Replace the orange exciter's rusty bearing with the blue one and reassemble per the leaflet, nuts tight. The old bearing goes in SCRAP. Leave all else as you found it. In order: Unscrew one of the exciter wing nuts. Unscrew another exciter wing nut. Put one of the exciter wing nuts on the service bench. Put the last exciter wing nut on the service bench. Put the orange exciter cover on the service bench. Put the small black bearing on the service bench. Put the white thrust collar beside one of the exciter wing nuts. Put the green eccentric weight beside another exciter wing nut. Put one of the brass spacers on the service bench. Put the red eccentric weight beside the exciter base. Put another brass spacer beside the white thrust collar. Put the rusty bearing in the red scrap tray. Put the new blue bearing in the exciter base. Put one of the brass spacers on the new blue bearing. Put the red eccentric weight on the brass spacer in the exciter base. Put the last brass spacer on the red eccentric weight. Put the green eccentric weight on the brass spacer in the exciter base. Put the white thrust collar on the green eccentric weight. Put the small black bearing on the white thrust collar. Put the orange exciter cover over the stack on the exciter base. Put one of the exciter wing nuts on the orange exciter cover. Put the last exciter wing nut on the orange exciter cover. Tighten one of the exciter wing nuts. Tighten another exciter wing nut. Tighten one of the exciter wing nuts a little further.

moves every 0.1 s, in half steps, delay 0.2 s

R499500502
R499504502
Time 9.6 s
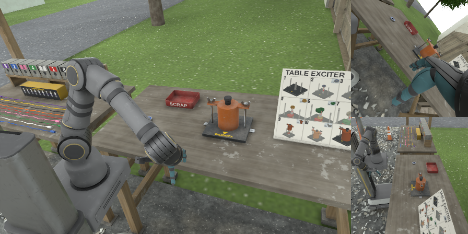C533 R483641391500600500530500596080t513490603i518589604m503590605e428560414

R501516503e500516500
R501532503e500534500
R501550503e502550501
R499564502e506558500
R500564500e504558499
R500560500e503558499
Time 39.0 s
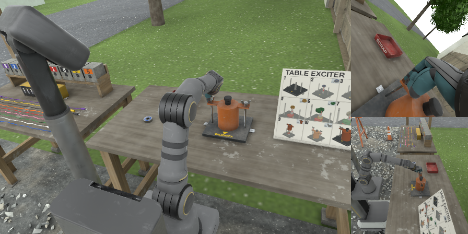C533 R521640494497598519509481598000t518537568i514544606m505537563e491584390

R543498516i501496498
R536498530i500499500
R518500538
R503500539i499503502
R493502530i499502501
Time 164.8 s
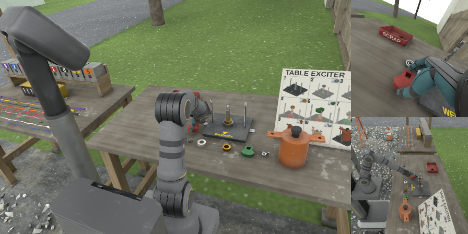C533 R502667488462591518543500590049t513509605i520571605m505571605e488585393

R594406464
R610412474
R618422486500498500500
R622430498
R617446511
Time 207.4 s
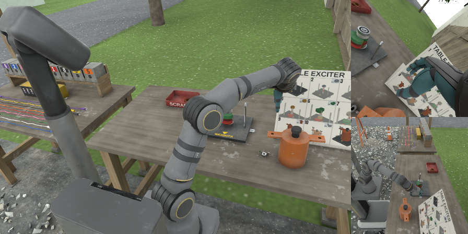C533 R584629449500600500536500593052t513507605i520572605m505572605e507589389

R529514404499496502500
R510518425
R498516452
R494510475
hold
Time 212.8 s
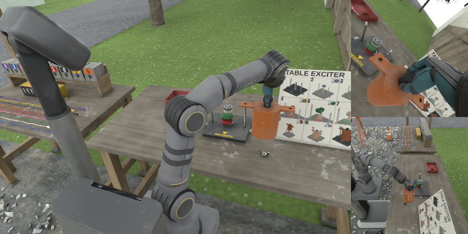C533 R568618446500600500537500593019t513521604i520553606m505554605e496583380

R419460581
R420464584502504501500t500515496i499491497
R423466587
R428470591502504501500
R433474595
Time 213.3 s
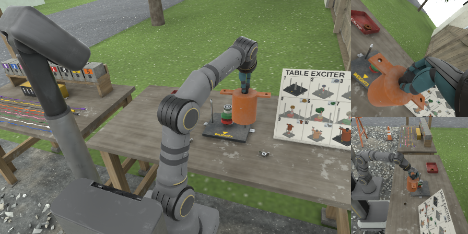C533 R552611463500600500539500592019t513521604i520553606m505554605e492582382

R448482600500504500500
R464490600
R488500585
R506506564500502500500
R512504536
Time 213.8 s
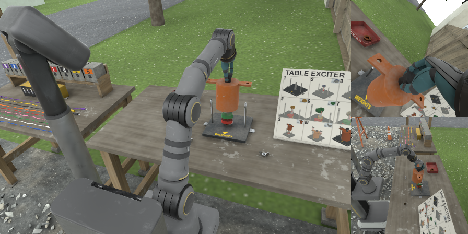C533 R540607483500600500541500591019t512521604i521553605m505554605e494586392

hold
R503496503
hold
hold
hold
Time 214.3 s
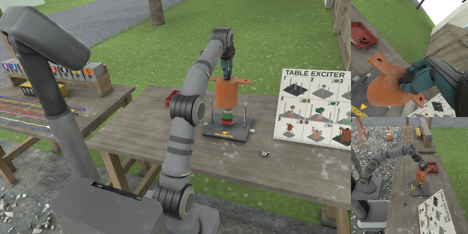C533 R541609489500600500542500591019t512521604i521553605m505554606e497591401

hold
hold
hold
hold
R501498498504504495500
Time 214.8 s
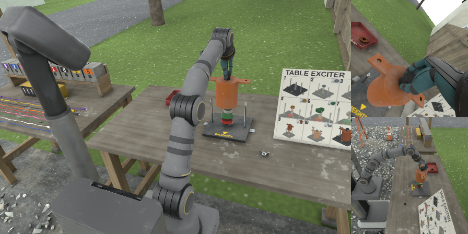C533 R542609489500600500542500591019t512521604i521553605m505554605e497591401

R501502496507506492500t502515496
R501518496508506490500
R501536496
R501554498503502497500
R500562500
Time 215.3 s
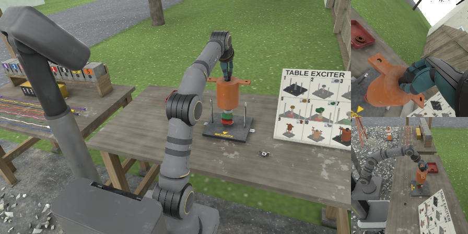C533 R542610489504600503544495590019t512521604i521553605m505554605e495588398

R501566498
R501564498
R501558498
R501552498
R500542500
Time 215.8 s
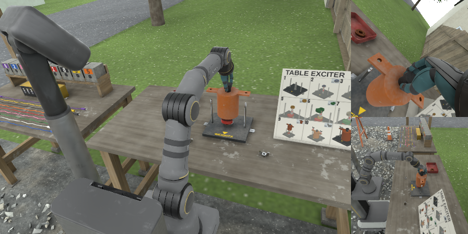C533 R542625489505600504545494589019t513521604i521553605m505554605e493586394

R499534497
R499520497
hold
hold
hold
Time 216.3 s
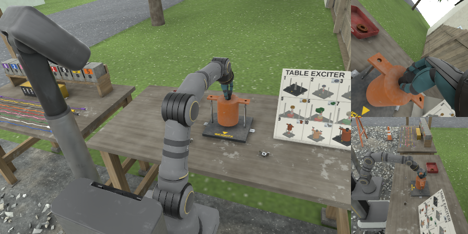C533 R542633489505600504545494589019t513521604i521553605m505554605e492586394

R500496500
R502500501499500497500
R501504503
R501508503
R500510500
R501512498
R501510498
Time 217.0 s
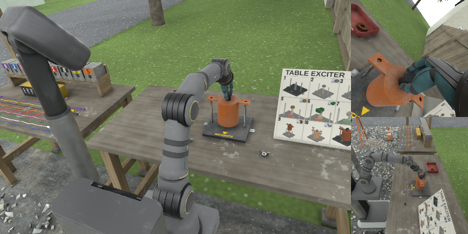C533 R542634489506600503545494589019t513521604i521553605m505554605e492586394

R501510498
R501510498
R501510498
R501510498
R500510500
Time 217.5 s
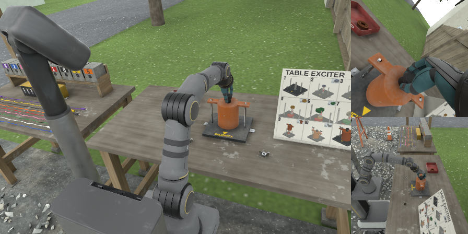C533 R542637489506600503545494589019t513521604i521553605m505554605e492586394

R500508500
R500504500
hold
Rt503515496i498491497
hold
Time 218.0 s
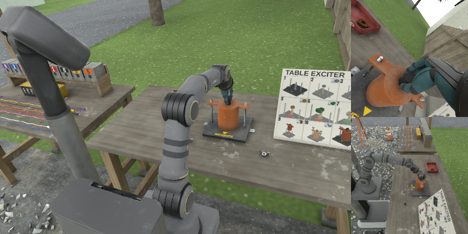C533 R542639489506600503545494589019t513522604i520553605m505554605e493586395

hold
R500496500
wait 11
R500500500t502513497i498492497
Rt501506499i499496499m500497499
Rt500499500i500501500m500501500
hold
Rt500499500i500502500m500502500
Rt500498500i500502500m500502500
Rt500496500i500504500m500504500
Rt500491500i500511500m500510500
Rt500491500i500512500m500512500
Rt500495500
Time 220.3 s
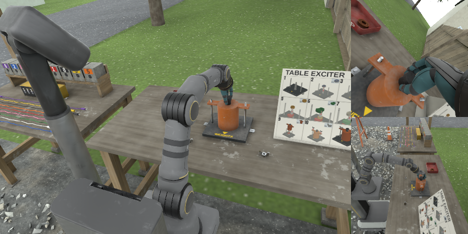C533 R542639489506600503545494589026t513518604i520556606m505557606e492586395

Rt500498500
hold
R503498499
R503484499
R503466499t500502500i500499500m500498500
R498446499t500506500i500495500m500494500
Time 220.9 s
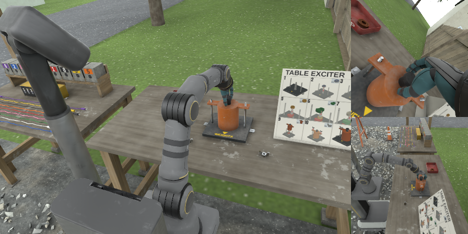C533 R542639489506600503545494589046t512510605i520568606m505569606e493586395

R494432498
R479438492t500505500i500495500m500495500
R459456483t500504499m500498499
R431488473497498501500t500499500m500499500
R409514464497498503500t500500501
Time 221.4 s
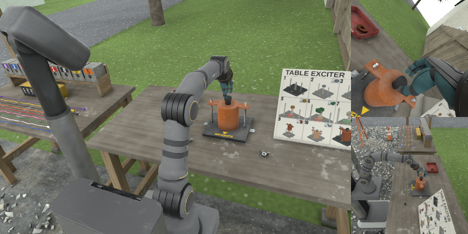C533 R541629489506600503545494589035t513515605i520563606m505563606e492586394

R394538457t500500501m500499500
R389554455499498504500t500501500
R389568455499498504500
R392576456496498505500
R398584458496500505500
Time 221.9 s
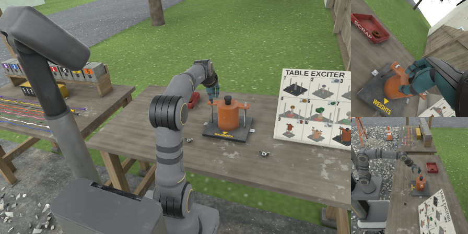C533 R523632482505600503544495590033t513516605i520562606m505562605e485581383

R402592460496500505500
R412598466
R426602471498498506500
R446592478
R467576486
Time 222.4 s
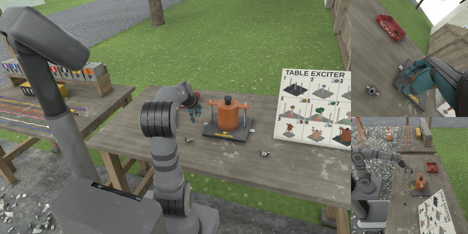C533 R502649474503600501544498590032t513517605i520562606m505562605e480580374

R484550492
R492526497
hold
hold
hold
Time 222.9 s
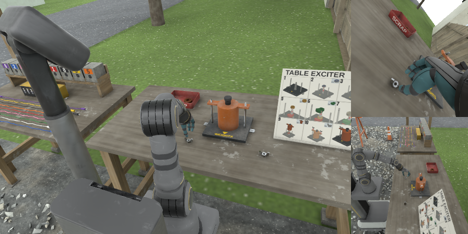C533 R494664470501600500543499590032t513517605i520562606m505562605e480580376

hold
hold
hold
R503500503
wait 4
R501518498497498501500
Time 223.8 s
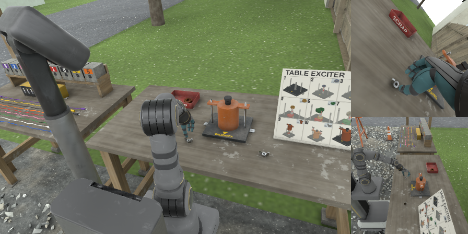C533 R494664471501600500543499590032t513517605i520562606m505562605e480580377

R498536495497494501500
R498548495
R498544495499494502500
R499538497
R501530498
R500520500
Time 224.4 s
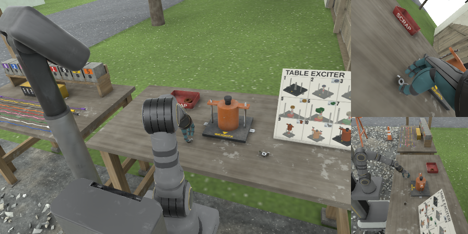C533 R494671470500600499540501592032t513517605i520562606m505562605e481580381

hold
hold
hold
hold
Rt500505500i500494500m500495500
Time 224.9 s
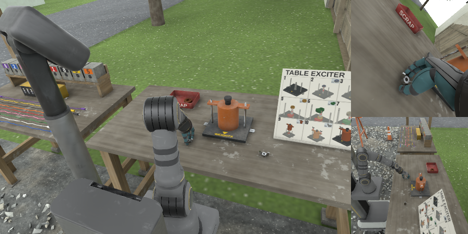C533 R493674470500600499539501592032t513517605i520562606m505562605e481581382

hold
Rt500505500i500494500m500495500
Rt500505500i500494500m500495500
Rt500505500i500494500m500495500
Rt500504500i500493500m500495500
Rt500505500i500493500m500495500
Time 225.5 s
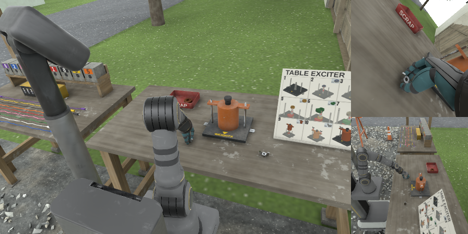C533 R493674470500600499540501592018t513523605i520554606m505555605e481581382

Rt500500499i499498499m500495500
Rm500494500
Rt501507499i499495499m500499499
Rt501512497i499493498m500499498
Rt501513497
